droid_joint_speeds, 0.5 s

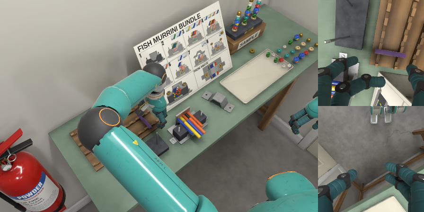R joints 87 64 -60 124 99 -95 -10, 362 -158 166, 0 0 -100, 0 100 0, 50, tips 0 -34 146, 12 33 147, -12 33 147. L joints 110 70 -115 92 -68 64 74, 497 316 89, 0 0 -100, 77 64 0, 65, tips 0 74 146, 12 -31 147, -12 15 123. Torso joints 479. Base. Camera -33 358 933, 57 -6 -82, -11 -99 0

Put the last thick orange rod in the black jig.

[0.00, 0.00, 0.00, 0.00, 0.00, 0.00, 0.00, 0.60, 0.000, 0.000, 0.000, 0.000, 0.000, 0.000, 0.000, 0.000, 0.000, -0.30, -0.01, 0.08, -0.76, 0.21, 0.12, -0.77, 0.50, 0.000, -0.002, 0.000, 0.000, 0.000, 0.000, 0.000, 0.000, 0.000, 0.000, 0.000, 0.000, 0.000]
